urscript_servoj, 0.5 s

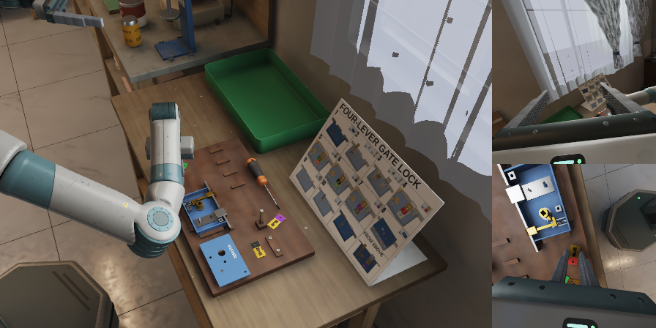R joints 40 52 -49 114 63 -98 6, 517 -330 43, 1 1 -100, -68 74 0, 24. L joints 91 33 -79 135 21 -47 -111, 557 -101 512, 56 -83 -7, -83 -55 -12, 128. Torso joints 776. Base. Camera -51 -1135 1125, 51 47 -72, 67 -74 0
servoj([0.6958, 0.9113, -0.8596, 1.9813, 1.0958, -1.7101, 0.1019]) # right
rq_move(208) # right
servoj([1.5941, 0.5763, -1.3850, 2.3477, 0.3708, -0.8289, -1.9329]) # left
rq_move(0) # left
set_torso([0.776])
set_base([0.000, 0.000, 0.0000])

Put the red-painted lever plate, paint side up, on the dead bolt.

servoj([0.7448, 1.0904, -0.8879, 1.9982, 1.2166, -1.6292, -0.7411]) # right
rq_move(254) # right
